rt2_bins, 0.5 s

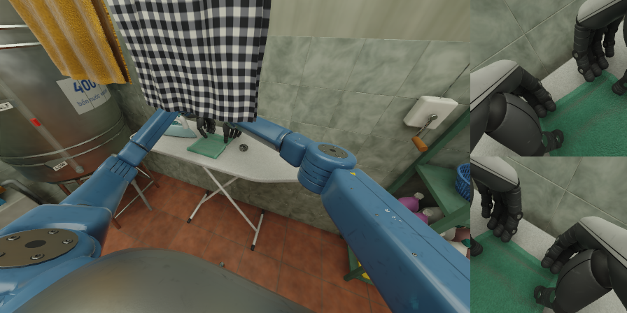R 875 385 904, 5 23 -97, 99 14 8, 35, tips 21 38 176, 30 95 178, 6 95 178, -17 96 172, -39 99 155. L 878 516 903, 2 -19 -98, -97 22 -6, 36, tips 21 -37 176, 30 -95 178, 6 -95 177, -18 -97 173, -39 -99 155. Camera 138 37 1459, 70 28 -66, 37 -93 0

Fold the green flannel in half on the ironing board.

0 128 128 125 128 128 128 186 128 129 129 128 128 128 128 128 128 128 126 128 128 126 128 128 128 126 128 128 128 185 128 128 128 128 128 128 128 128 128 128 128 128 128 128 128
